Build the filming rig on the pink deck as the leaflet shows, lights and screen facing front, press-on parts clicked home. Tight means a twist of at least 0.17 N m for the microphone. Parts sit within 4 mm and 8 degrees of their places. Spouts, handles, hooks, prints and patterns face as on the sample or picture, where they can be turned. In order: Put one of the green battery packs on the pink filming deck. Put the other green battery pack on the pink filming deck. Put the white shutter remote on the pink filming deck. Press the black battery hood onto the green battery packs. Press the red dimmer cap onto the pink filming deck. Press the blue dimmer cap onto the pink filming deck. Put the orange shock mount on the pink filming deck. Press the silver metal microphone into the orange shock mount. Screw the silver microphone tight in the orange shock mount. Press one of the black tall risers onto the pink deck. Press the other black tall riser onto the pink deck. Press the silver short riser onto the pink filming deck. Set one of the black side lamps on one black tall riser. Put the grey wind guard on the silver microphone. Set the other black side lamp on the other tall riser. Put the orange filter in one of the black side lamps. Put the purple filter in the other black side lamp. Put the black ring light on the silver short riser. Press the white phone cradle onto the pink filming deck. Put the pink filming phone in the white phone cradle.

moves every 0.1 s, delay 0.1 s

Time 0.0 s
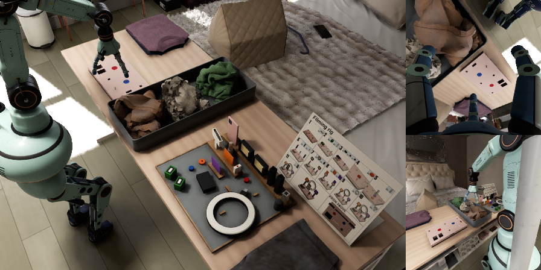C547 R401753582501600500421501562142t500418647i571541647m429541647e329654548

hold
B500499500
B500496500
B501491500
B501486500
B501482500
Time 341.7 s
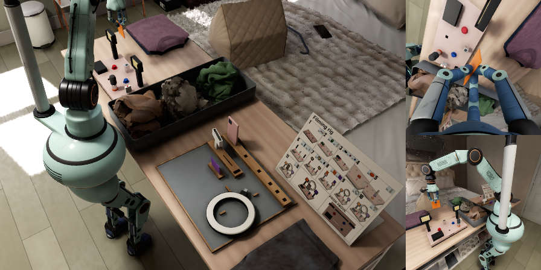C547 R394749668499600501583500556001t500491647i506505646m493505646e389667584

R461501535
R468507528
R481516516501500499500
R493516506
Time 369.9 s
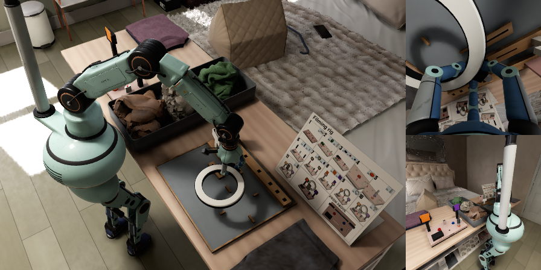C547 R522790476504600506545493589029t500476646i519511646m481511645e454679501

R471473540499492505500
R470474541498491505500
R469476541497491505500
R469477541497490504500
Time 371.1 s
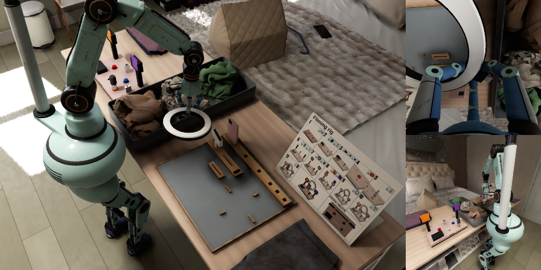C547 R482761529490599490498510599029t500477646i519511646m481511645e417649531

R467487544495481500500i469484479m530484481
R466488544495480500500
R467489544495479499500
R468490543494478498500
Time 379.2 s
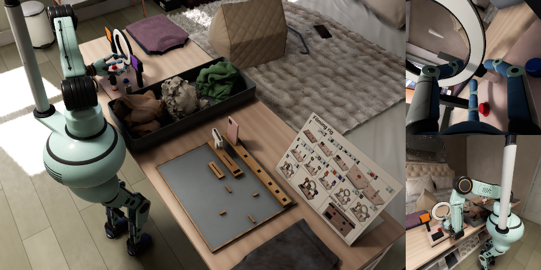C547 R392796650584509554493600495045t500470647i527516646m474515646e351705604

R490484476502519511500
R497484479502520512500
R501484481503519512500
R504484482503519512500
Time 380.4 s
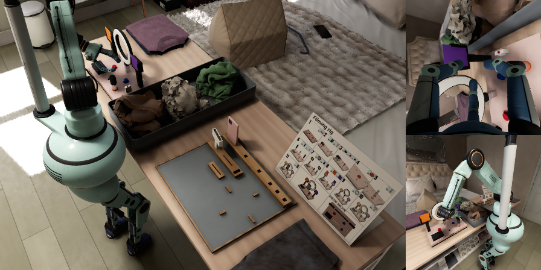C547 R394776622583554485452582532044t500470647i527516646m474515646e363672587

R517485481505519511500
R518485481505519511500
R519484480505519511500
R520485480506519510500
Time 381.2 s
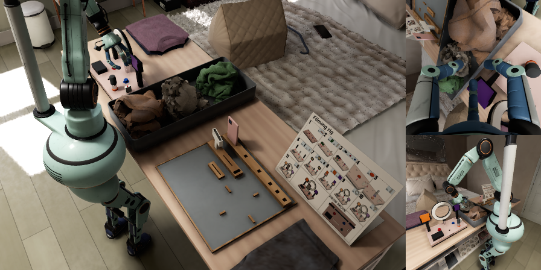C547 R410764603541581459461556573044t500470647i527516646m474515646e388653564

R524487478507520506500
R525487478507520505500
R525488479507520505500
R526489477507521504500
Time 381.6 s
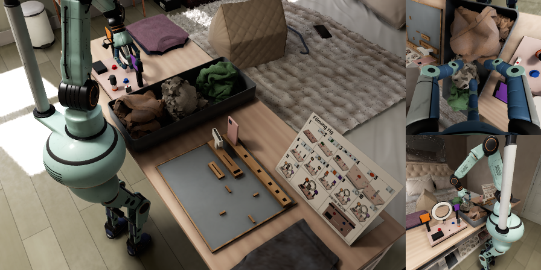C547 R419759595523588459478546586044t500470647i527516646m474515646e392649555

R526489477508521503500
R527490477508521502500
R528491476507521501500
R529491476507521501500
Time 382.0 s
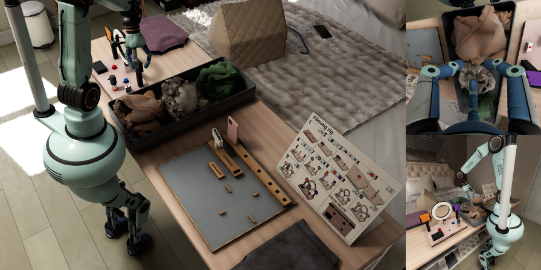C547 R430754585505594466505534594044t500470647i527516646m474515646e395645543

R531492475507521500500
R532493474506521499500
R533494473506521499500
R535495473506521498500
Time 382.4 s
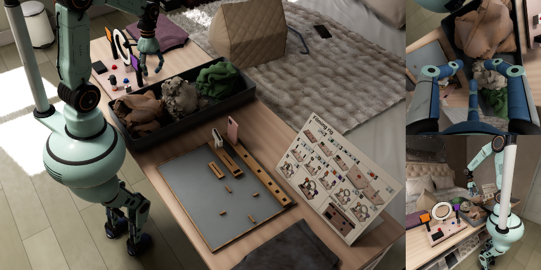C547 R443751574495597476535524590044t500470647i527516646m474515646e395644536

R538496471506521497500
R540498469505520497500
R542500467504520497500
R544502467504519497500
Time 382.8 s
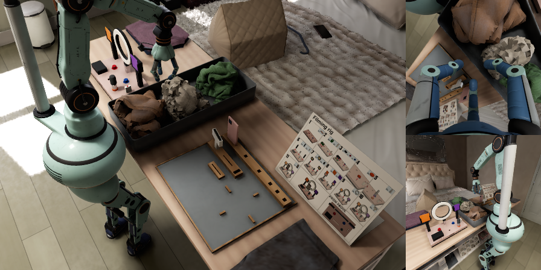C547 R458749562492599488562515577044t500470647i527516646m474515646e398644534

R544505467504517497500
R543508468503515497500
R544511469502514497500
R543514470502512497500
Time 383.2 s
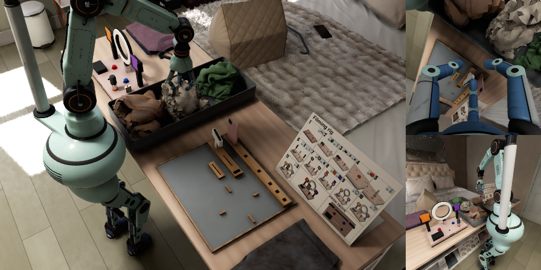C547 R477751547493600496581508558044t500470647i527516646m474515646e408646533

R543518470501511497500
R542522471501509496500
R540526474501507496500
R538531476500506497500
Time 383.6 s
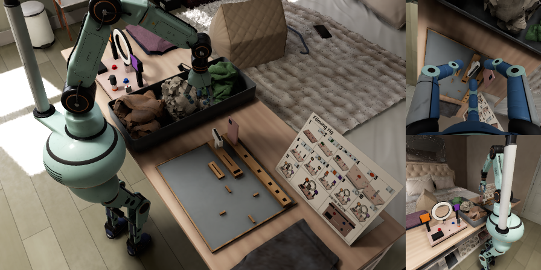C547 R496758534496600500590504544044t500470647i527516646m474515646e423652531

R535536478499504497500
R530541482500503498500
R523545486500502498500
R514542492499501498500
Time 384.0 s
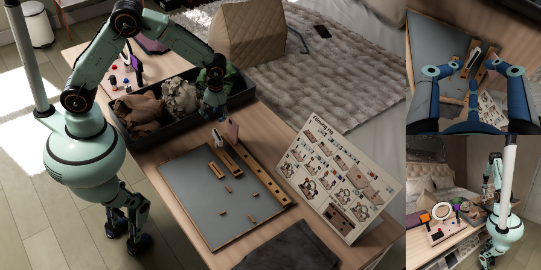C547 R511773524499600501593501537044t500470647i527516646m474515646e440662527

R506532497
R501519500500500499500
R500507501
R500501501
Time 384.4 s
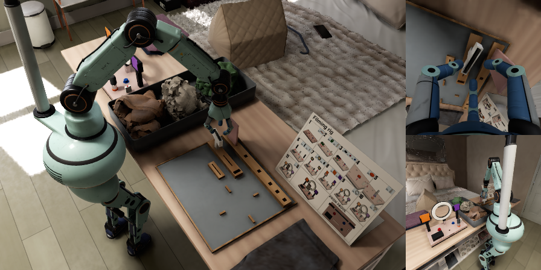C547 R515787522500600500593499536044t500470647i527516646m474515646e448669526

hold
hold
R500506501t500501499
R501513501t500505499i496497499m505497499
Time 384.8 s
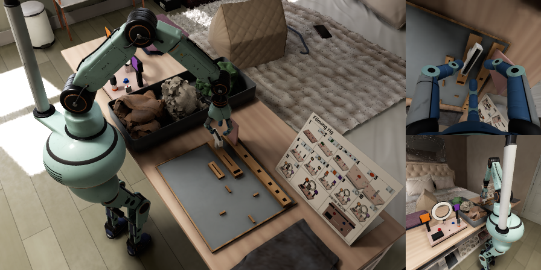C547 R515787522501600501593499536044t500470647i527516646m474515646e448669526

R501517501500499499500t500501500i499499500m501499500
R501519501t500504499i496497499m505497499
R500518500t500498501i501500501m499501501
R500514500
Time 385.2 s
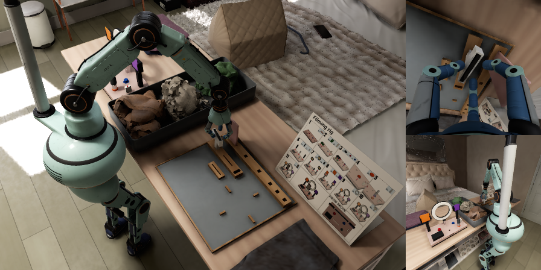C547 R515795522502600501593498537038t500474646i524514646m477513646e451673526

R499508500
Rt500499500
R500500500
hold
hold
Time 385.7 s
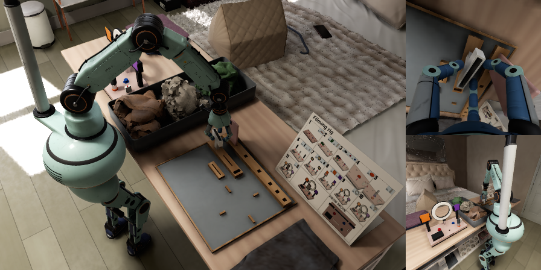C547 R515798522502600501593498537041t500471647i525514647m475514647e453675526

Rt500506500i495498500m505497500
hold
Ri495498500m505497500
Rt500506500i495497500m505497500
Rt500506500i496497500m505497500
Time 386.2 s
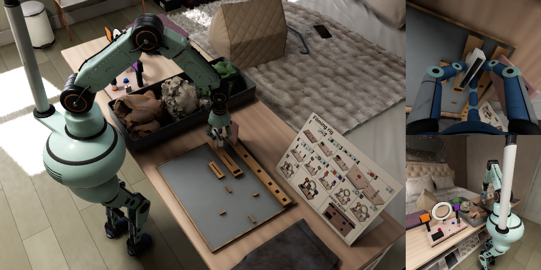C547 R515798522502600501593498537031t500477647i521512647m480512647e453675526

Rt500506500i495497500m505497500
Rt500500499i495497500m506497500
Rt500499499i495497500m506496499
Ri495497500m507495499
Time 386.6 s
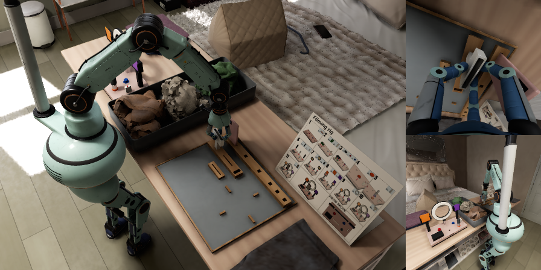C547 R515798522502600501593498537022t500480647i516509647m484510648e453674526

Ri495497500m506495499
Ri495497499m506496499
Ri499500499m506495499
Rm506495499
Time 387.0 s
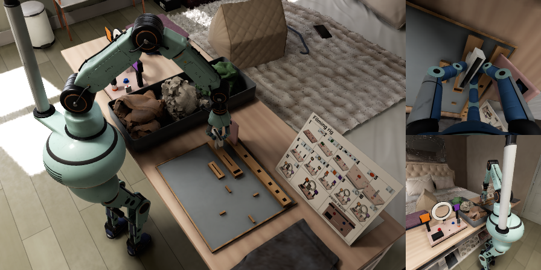C547 R515798522502600501593498537016t500478647i511507647m490507648e453675526

Rm506495499
Rt500509497i490493495m511493493
Rt500517492i480488488m520487485
R500498500t500524488i474484481m526483477
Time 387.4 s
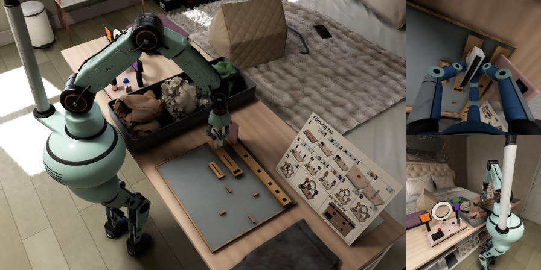C547 R515798522502600501593498537011t500478647i508505645m494506647e453675526

R500489500i478487483m523484479
R500478500i479487484m523484480
R500463500
R500452500m522484481
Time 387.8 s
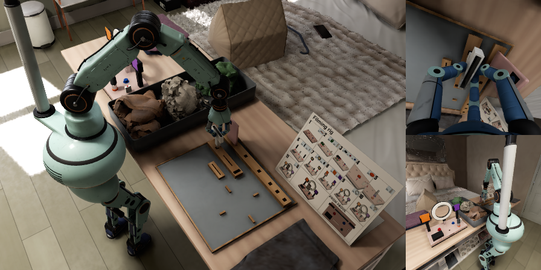C547 R515791522502600501593498537008t500479647i506504644m496505646e450672526

R498446502
R494444505
R487448511
R479454518500499501500
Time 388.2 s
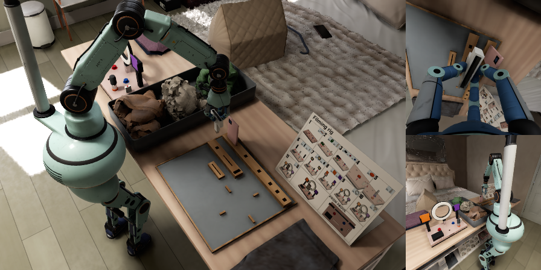C547 R513768524502600501593498537008t500479647i506504644m496505646e439662527

R471464525500498501500
R463474531500498501500
R459485534500498501500t500523488i480486484m521483481
R457492536500498501500
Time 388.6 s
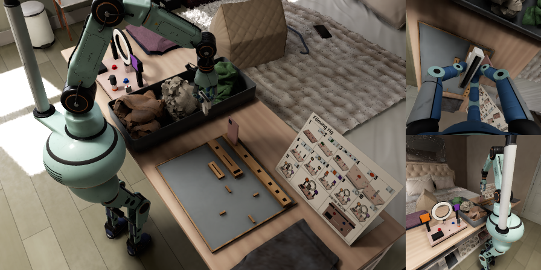C547 R500753535502600500592498539008t500479647i506504644m496505646e424652530

R457496536500498501500
R457497537500498501500
R456498537501498501500
R456498537501498501500
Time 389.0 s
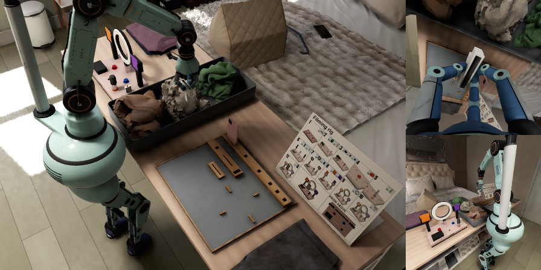C547 R481751551502600500591499542008t500479647i506504644m495505646e409647533

R456499537500498501500
R457500537500498501500
R457502537501498501500m520482482
R457503537501498501500
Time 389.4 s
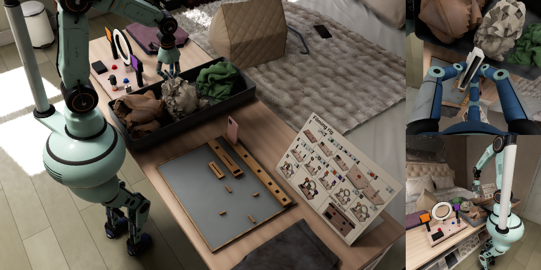C547 R462751567502600500590499544008t500479647i506504644m495505646e397644533

R457504537501498501500
R457505537500498501500
R457507538500498501500
R457508538501498501500
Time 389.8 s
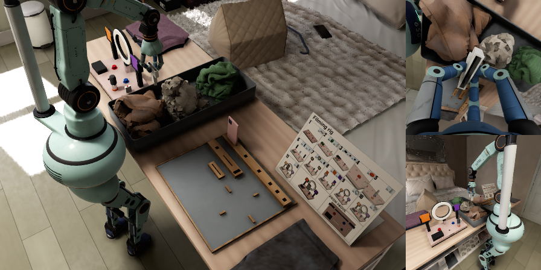C547 R441753585502600499588499547008t500479647i506504644m495505646e391643532

R457509537501498501500
R457510537501498501500
R458511537500498501500
R458513537500498501500
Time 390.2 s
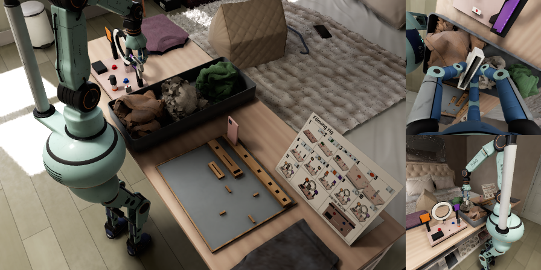C547 R425757599501600500587499549008t500479647i506504644m495505646e391643535

R458514538501498501500
R458515538501498501500
R459515537500498501500
R459515537500498501500
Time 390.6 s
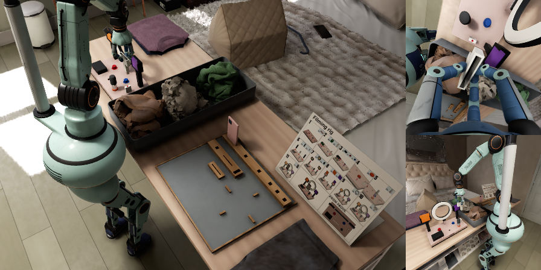C547 R407762614501600499585499552008t500479647i506504644m495505646e392646546

R458516537501498501500i481485484m519482482
R458517537501498501500
R460520536500498501500
R462525534500498501500
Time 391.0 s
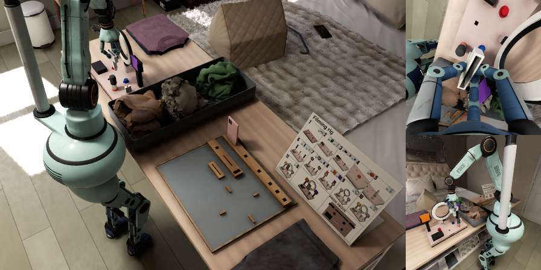C547 R390769630501600499584500555008t500479647i506504644m495505646e389651561

R469535528
R477542521501499501500
R487538511
R495529504
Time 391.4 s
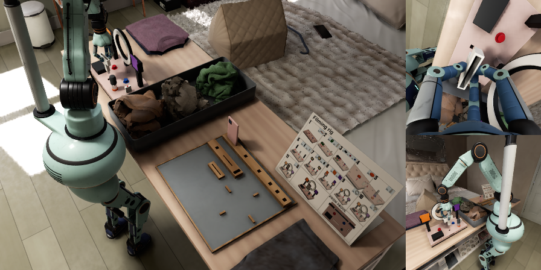C547 R378784641500600498583501556008t500479647i506504644m495505646e384661577

R499516501
R500506500t499524487i481485485m518482483
hold
hold
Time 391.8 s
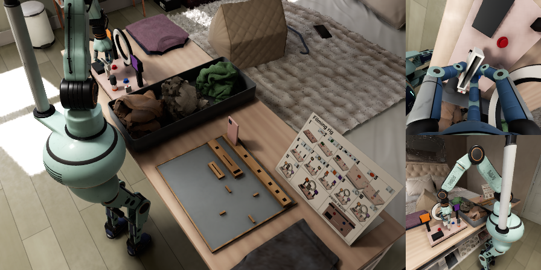C547 R377789641500600499583500556008t500479647i506504644m495505646e383664582

hold
R500501500500501501500
R500504500501502501500
R501506500502503501500
R501506499502504501500
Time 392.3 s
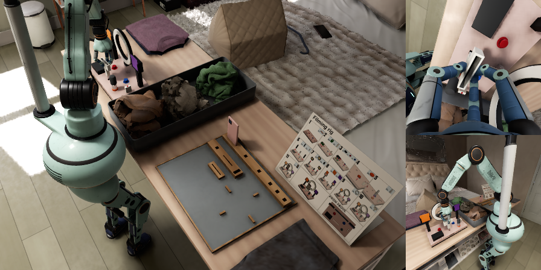C547 R377791641499600500584501555008t500479647i506504644m495505646e383665582

R501505499501504501500
R500505500
R500506500t499524487i483485486
R500506500
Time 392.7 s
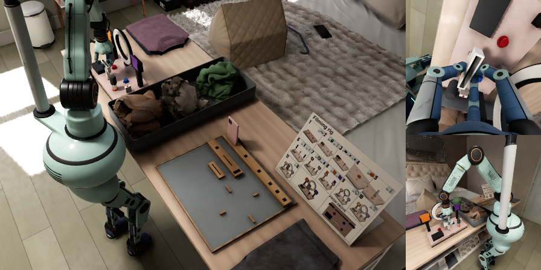C547 R377793641498600502586501551008t500479647i506504644m495505646e384665583

R500506500
R500506500
R500505500
R500505500
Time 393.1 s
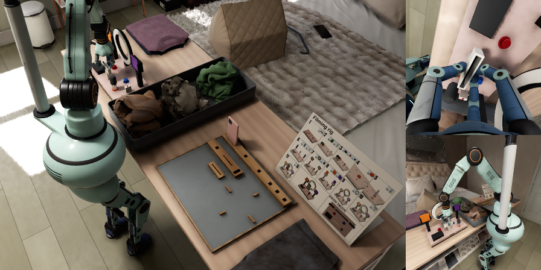C547 R377795641498600502586501551008t500478647i506504644m495505646e384667584

R500506500
R500506500t499525487m518482484
R500500500
hold
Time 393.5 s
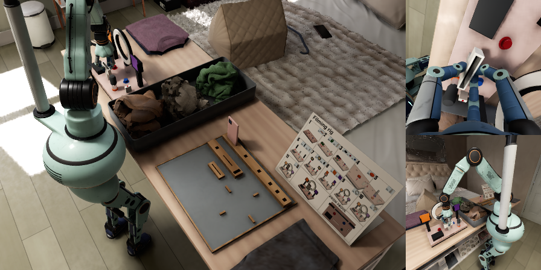C547 R377797641498600502586501551007t500478646i506504644m495504646e384667585

hold
R500500500
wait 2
R500504500t499535477i473480474m528477471
R500508500t499540470i468477464m534474461
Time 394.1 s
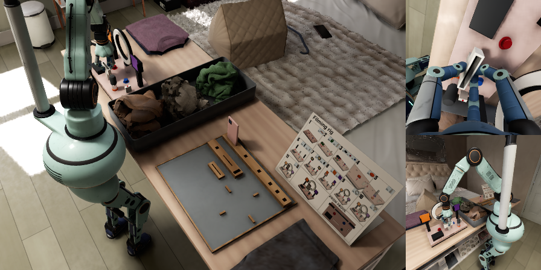C547 R377796641498600502586501551008t500478646i506504644m495505646e384667585

R500511500t499541469i467477463m534474460
R500513500t499539472i464478460m535474459
R500513500t500537476m538476455
R500511500
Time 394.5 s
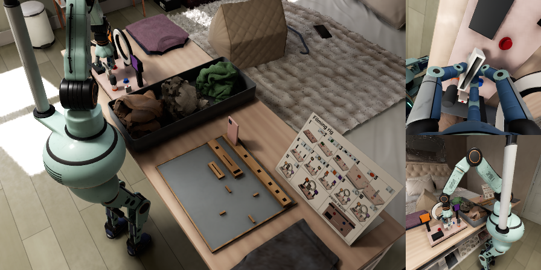C547 R377797641498600502586501551006t500480645i505505644m495505646e384668585

R501505500
R501500500
R501499501
Rt500536475
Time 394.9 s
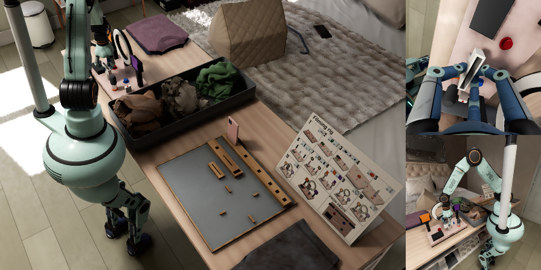C547 R377797641498600502586501551007t500480645i505505644m496505646e384667585

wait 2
Rt500520490i479487483m523485481
Rt500501500i499500500m501500500
Rt500498500i502501500m498501500
Rt500497500i503502500m497502500
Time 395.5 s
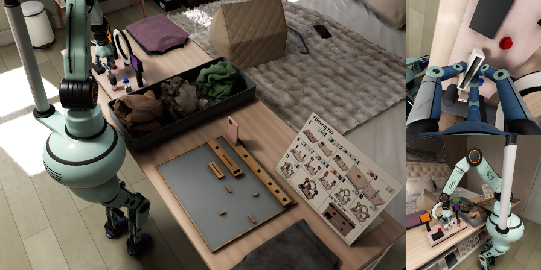C547 R377797641498600502586501551009t500477646i506505644m494506647e384667585

Rt500491499i513507500m487507499
R500500500t500490500i514507502m485507500
Rt500491500i513506502m486506500
Rt500500501
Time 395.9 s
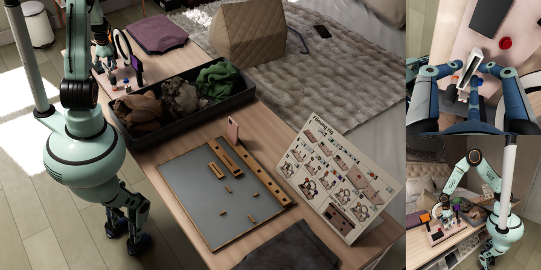C547 R377797641498600502586501551033t500468646i517511645m483512646e384667585

R500495500t500506500i504502501
R500485500
R502471499t500504500
R504459496i501500500
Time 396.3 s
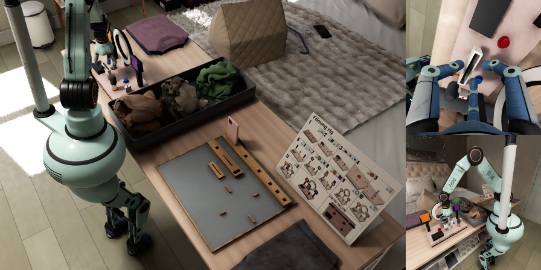C547 R377792641498600502586501551037t500472646i522513646m477514646e384666583

R511455490
R521458481i501500500
R531467474
R537478469
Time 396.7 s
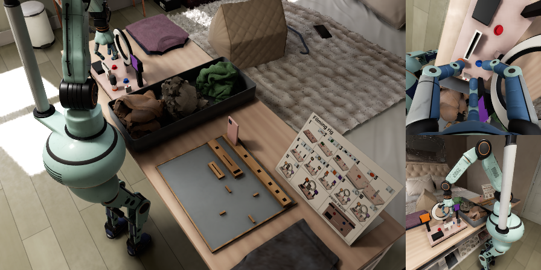C547 R384774635498600502586501551037t500473647i523513646m477514646e386656570

R540486466
R541490465
R541491465
R541491465
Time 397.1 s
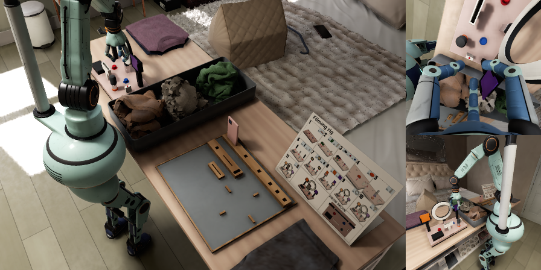C547 R401768620497600502586501551038t500473647i523513646m477514646e392649556

R542491465499499499500
R542492465
R542493465
R542493466
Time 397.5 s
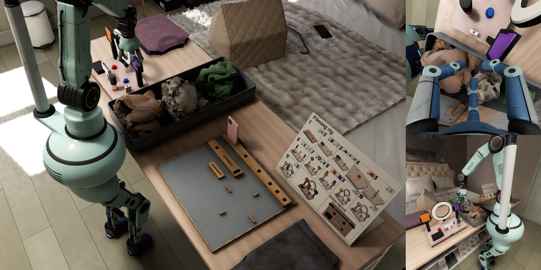C547 R419764605498600502586501552038t500473647i523513646m477514646e394646544

R543494466
R544496467
R544497467
R545498468
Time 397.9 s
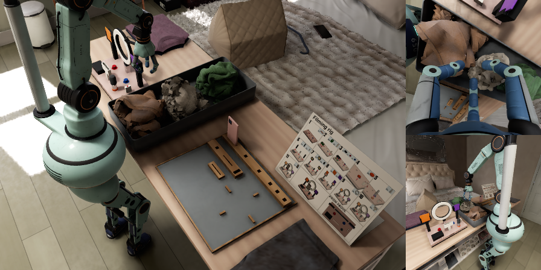C547 R438761590498600502586501552038t500473647i523513646m477514646e395644538

R547499468499500498500
R547500469
R547501469
R547503470
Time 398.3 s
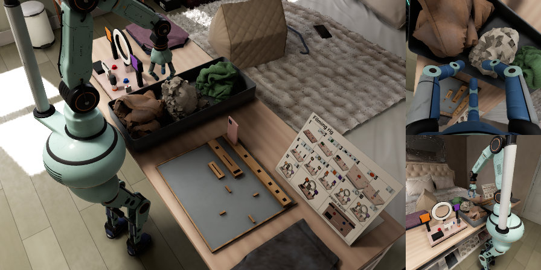C547 R457761576499600502586500552038t500473647i523513646m477514646e400645537

R548504470
R549505471
R549506472
R548508472500499498500
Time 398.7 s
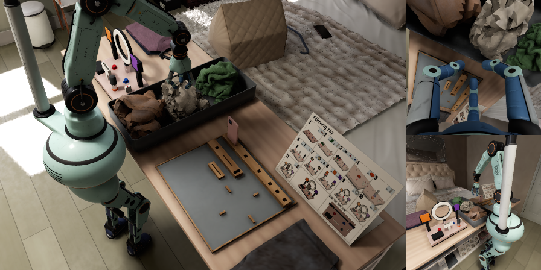C547 R480762562498600501586501552038t500473647i523513646m477514646e414649538

R548509473
R549509473
R550509473499500499500
R550510474
